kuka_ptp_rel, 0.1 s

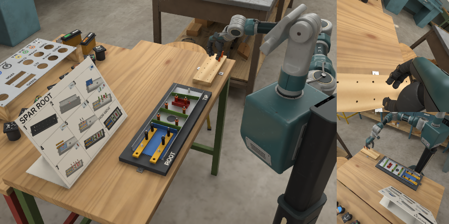R joints 98 56 -103 89 70 -53 43, 658 -268 110, 2 1 -100, 100 -2 2, 25, tips 15 27 124, 23 67 126, 7 67 125, -10 40 66, -21 39 59. Torso joints 691. Base. Camera -437 768 1013, 63 -44 -64, -58 -82 0

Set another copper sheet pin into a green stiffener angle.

PTP_REL {A1 -0.65, A2 -0.34, A3 0.49, A4 -4.13, A5 1.66, A6 1.24, A7 -3.50}
GRIP(25.0)
